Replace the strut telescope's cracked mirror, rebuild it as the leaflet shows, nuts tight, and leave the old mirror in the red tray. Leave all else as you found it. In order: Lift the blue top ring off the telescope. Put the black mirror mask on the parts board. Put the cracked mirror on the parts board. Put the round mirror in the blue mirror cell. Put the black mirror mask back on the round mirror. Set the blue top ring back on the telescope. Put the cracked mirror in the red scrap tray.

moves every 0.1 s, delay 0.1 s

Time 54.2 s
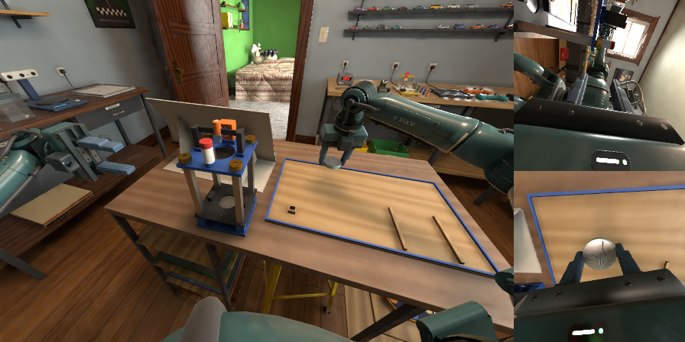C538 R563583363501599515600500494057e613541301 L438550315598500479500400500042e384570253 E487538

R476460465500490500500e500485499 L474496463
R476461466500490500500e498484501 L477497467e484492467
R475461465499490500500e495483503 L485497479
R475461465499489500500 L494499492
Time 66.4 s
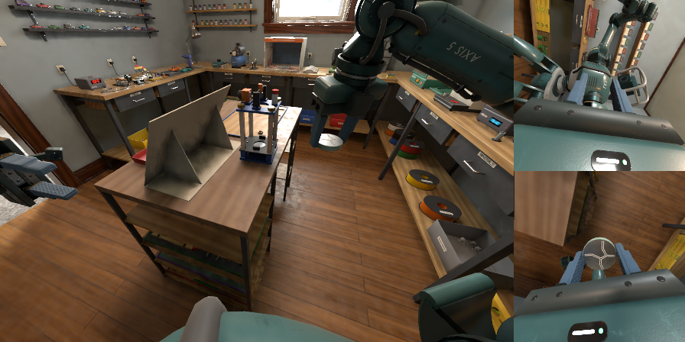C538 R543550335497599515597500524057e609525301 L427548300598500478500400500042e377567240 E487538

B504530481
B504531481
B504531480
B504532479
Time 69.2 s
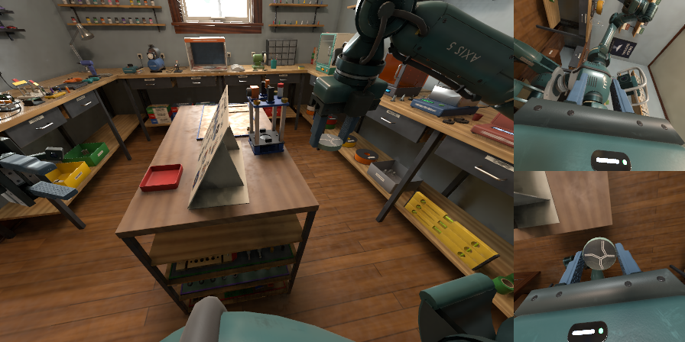C538 R543550335497599515597500524057e611525303 L427548300598500478500400500042e379567239 E487538

B505541473
B505541474
B505541473
B505541474
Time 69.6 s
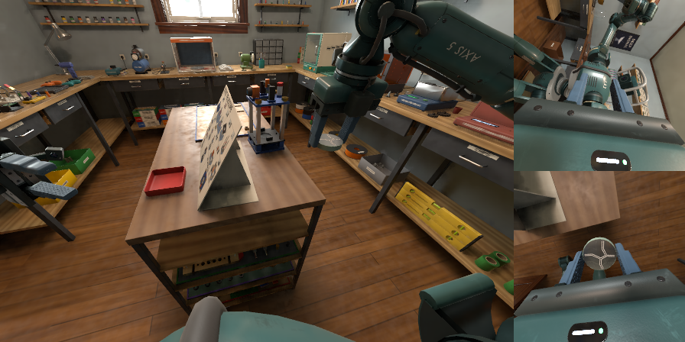C538 R543550335497599515597500524057e609525301 L427548300598500478500400500042e377567240 E487538

B505540474
B505540474
B505540474
B505538476
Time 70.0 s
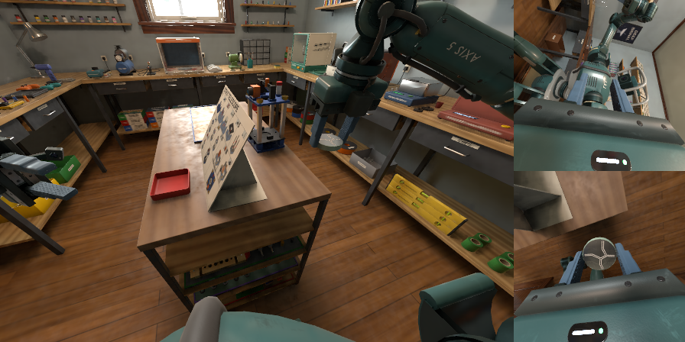C538 R543550335497599515597500524057e611525303 L427548300598500478500400500042e379567239 E487538

B505538476
B505537476
B505537476
B505536476
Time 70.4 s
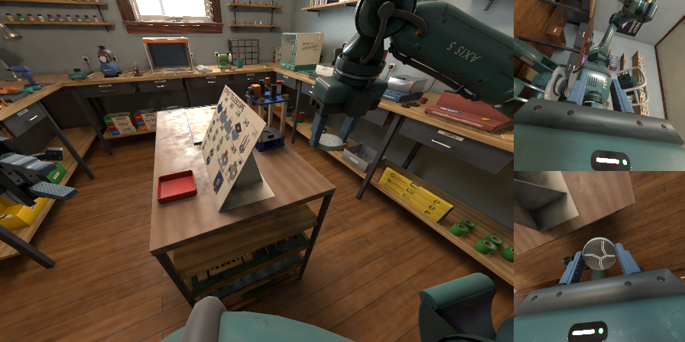C538 R543550335497599515597500524057e609525301 L427548300598500478500400500042e377567240 E487538

B504535477
B504534478
B504534479
B504532479
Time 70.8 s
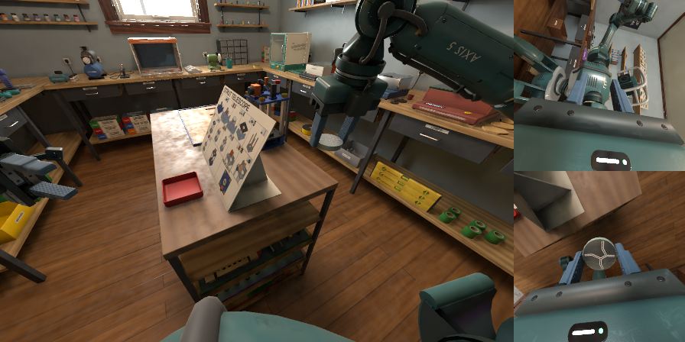C538 R543550335497599515597500524057e609525301 L427548300598500478500400500042e377567240 E487538

B504531480
B504531480
B503530481
B503528482
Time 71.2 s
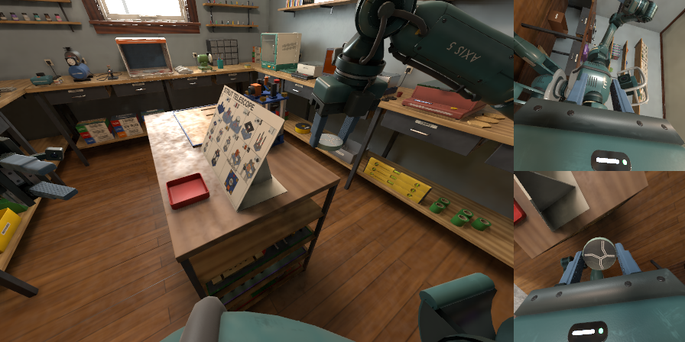C538 R543550335497599515597500524057e610525301 L427548300598500478500400500042e378567240 E487538

B503526483
B503526483
B503525484
B503524485
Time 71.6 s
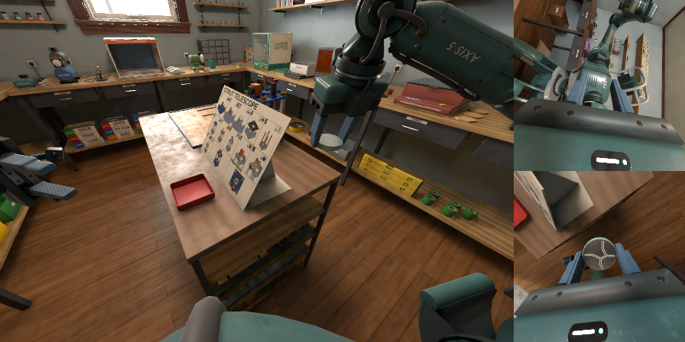C538 R543550335497599515597500524057e610525302 L427548300598500478500400500042e379567239 E487538

B503522485
B503521486
B502520487
B502518489
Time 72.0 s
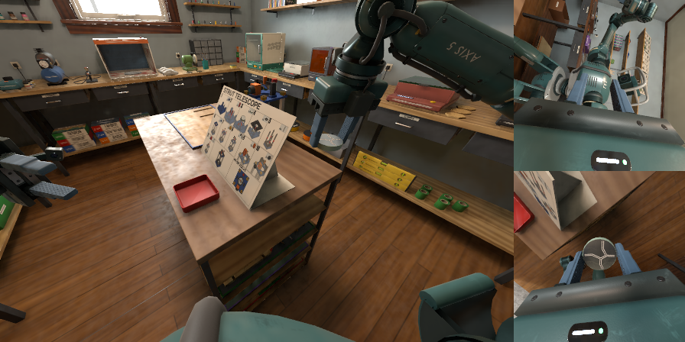C538 R543550335497599515597500524057e610525302 L427548300598500478500400500042e378567240 E487538

B502517489
B502516490
B501514491
B501513492
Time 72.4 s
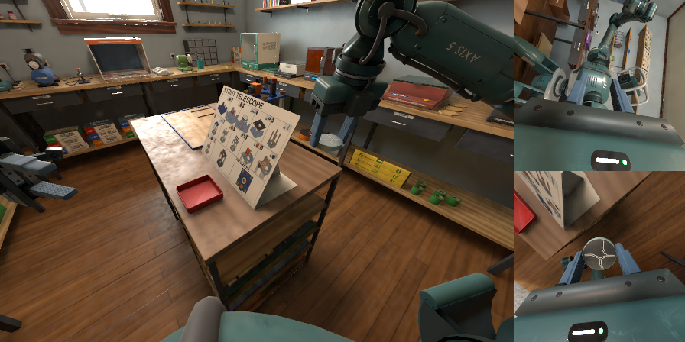C538 R543550335497599515597500524057e610525302 L427548300598500478500400500042e378567240 E487538

B501511492
B502510493
B501508495
B501507496
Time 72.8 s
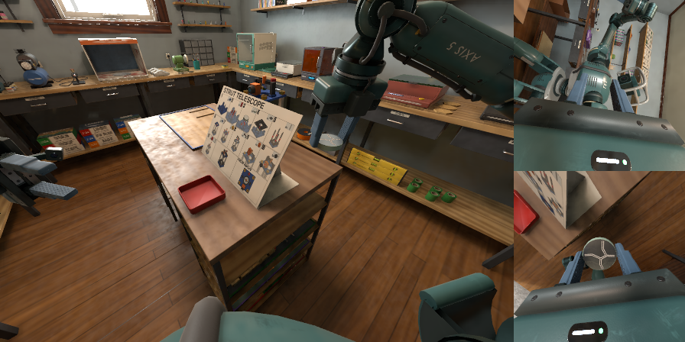C538 R543550335497599515597500524057e609525301 L427548300598500478500400500042e377567240 E487538

B500506496
B500504497
B500503498
hold
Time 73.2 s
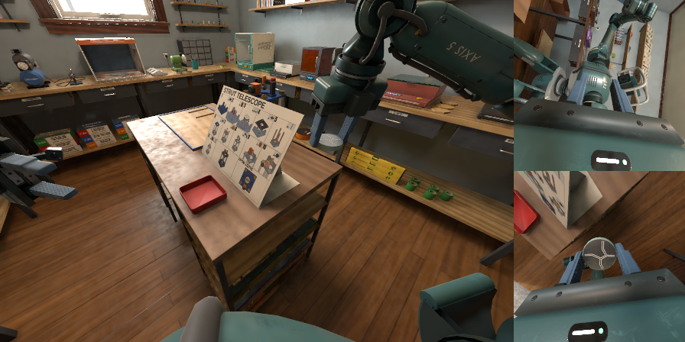C538 R543550335497599515597500524057e609525302 L427548300598500478500400500042e377567240 E487538

hold
hold
hold
R482511495500501500500
R463522491500503500500
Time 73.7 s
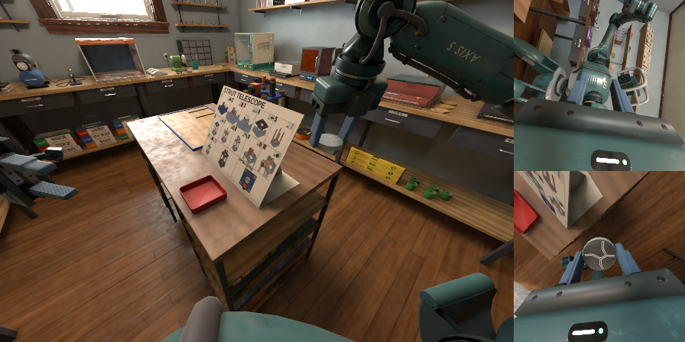C538 R541551334496599515597500523057e608525303 L427548300598500478500400500042e377567240 E487538

R454527489500504500500
R455526490500504500500
R455525492500503501500
R454526496500503501500e464500519
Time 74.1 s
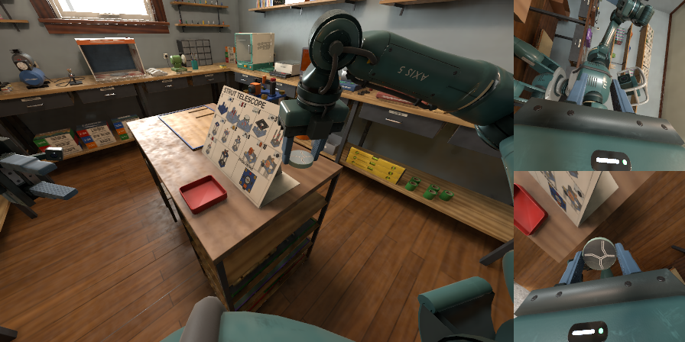C538 R524561330498599515598499518057e595525312 L427548300598500478500400500042e377567240 E487538

R454526501500503500500
R454524505500503500500
R454524509500503501500
R456524513500503501500
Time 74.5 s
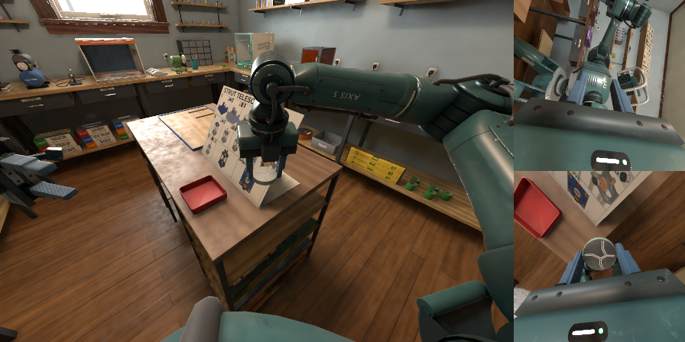C538 R504572331499599515599499514057e577527319 L427548300598500478500400500042e377567240 E487538

R456524517500503500500
R457522521501503501500
R458522524501503501500
R459521526501503501500
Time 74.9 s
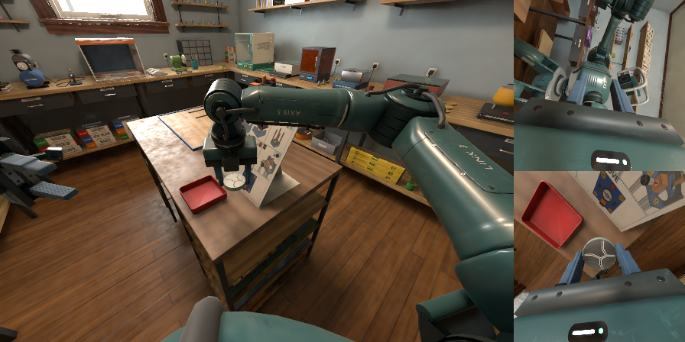C538 R484584339499599515600500508057e559532322 L427548300598500478500400500042e377567240 E487538

R459521527
R460521528500502500500
R461521530501503500500
R464521528
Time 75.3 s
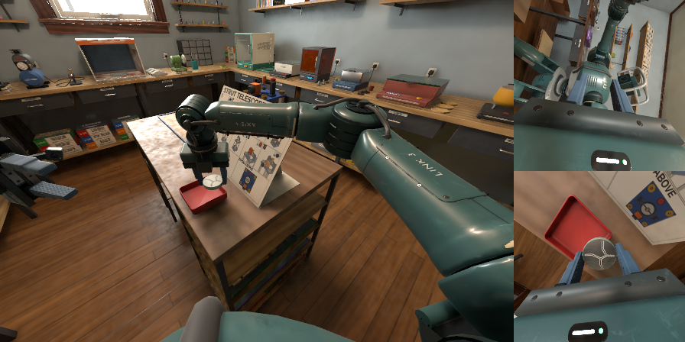C538 R468592349500599514600500505057e538537319 L427548300598500478500400500042e377567240 E487538

R478513518501501501500
R493504508
hold
hold
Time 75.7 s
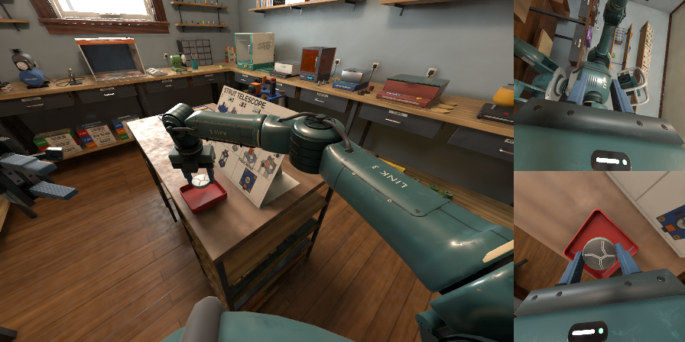C538 R461597355499599515600500503057e530540317 L427548300598500478500400500042e377567240 E487538

hold
R500499500
R499504500
R498512499
R498520499
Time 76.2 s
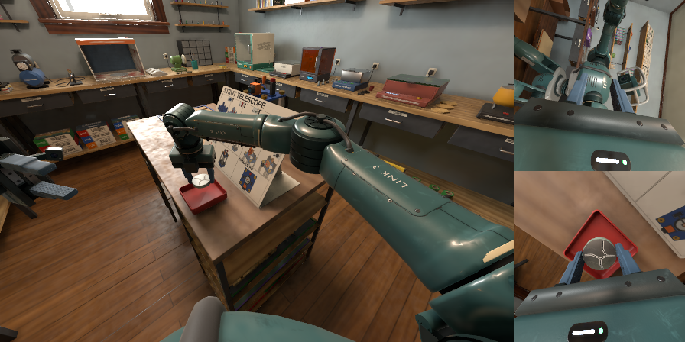C538 R461598355499599515600500503057e530541317 L427548300598500478500400500042e377567240 E487538

R499525499
R499523500
R500517500
R500510500500499500514
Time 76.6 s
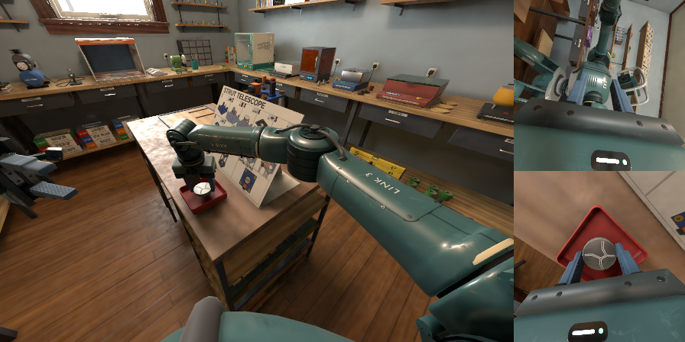C538 R460608355499599515600500503057e529546316 L427548300598500478500400500042e377567240 E487538

R500504500500499500510
R500501500500500500500
R500500500
hold
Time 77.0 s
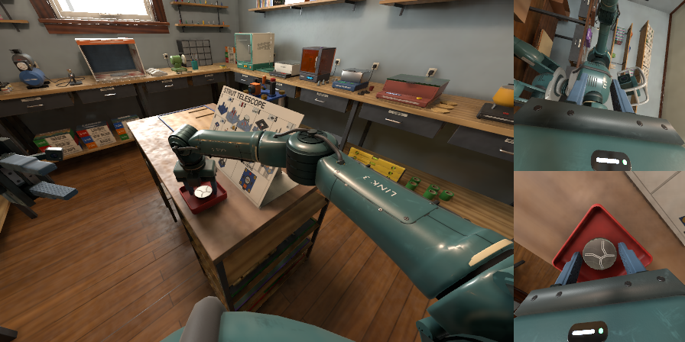C538 R460609355499599515600500504067e529546316 L427548300598500478500400500042e377567240 E487538

hold
R500479500
R501460498
R502458492
R504467484
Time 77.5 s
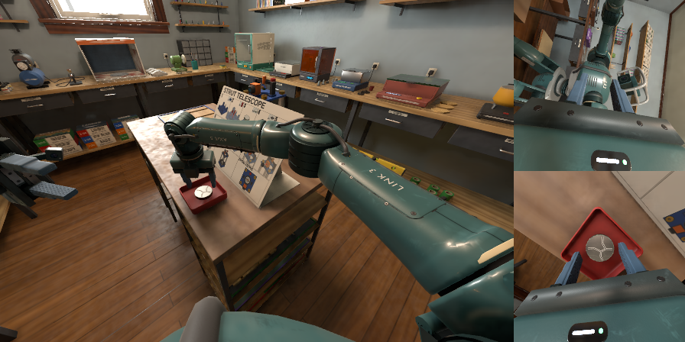C538 R461595353499599515600500504067e531540317 L427548300598500478500400500042e377567240 E487538

R505472480
R505474480
R503484487
hold
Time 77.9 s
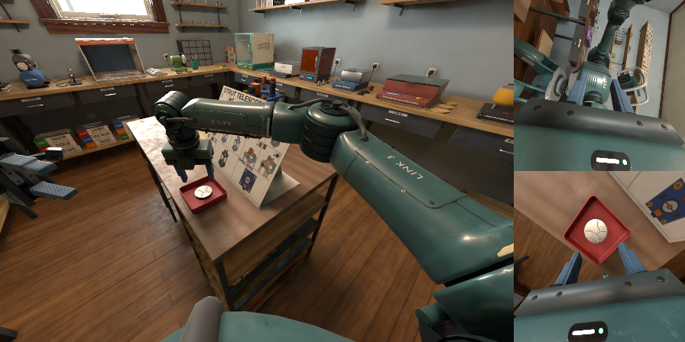C538 R462587346499599515600500504067e535534318 L427548300598500478500400500042e377567240 E487538

R500500500
hold
hold
hold
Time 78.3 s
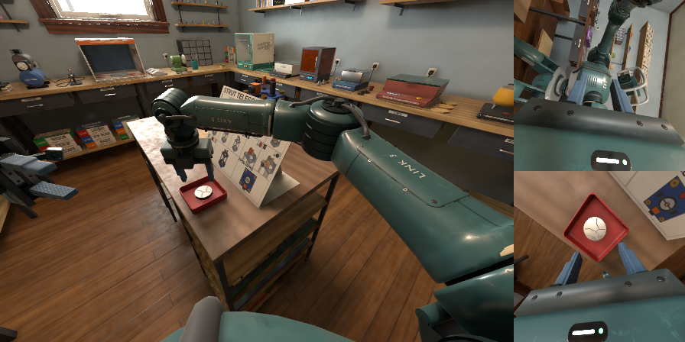C538 R462587346499599515600500504067e535534318 L427548300598500478500400500042e377567240 E487538

hold
hold
hold
hold
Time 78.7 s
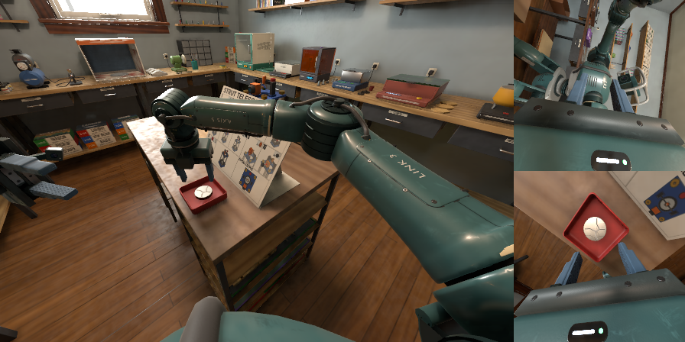C538 R462587346499599515600500504067e535534318 L427548300598500478500400500042e377567240 E487538

hold
hold
hold
hold
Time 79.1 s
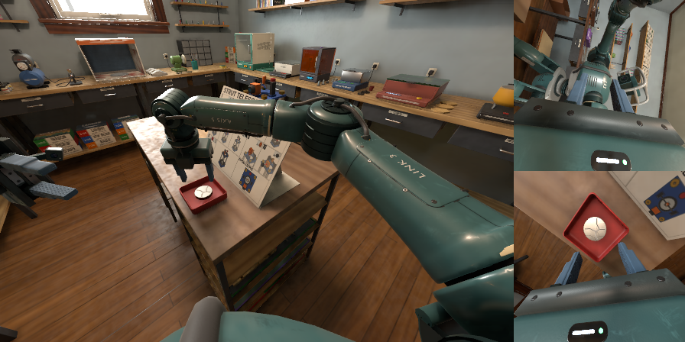C538 R462587346499599515600500504067e535534318 L427548300598500478500400500042e377567240 E487538

done
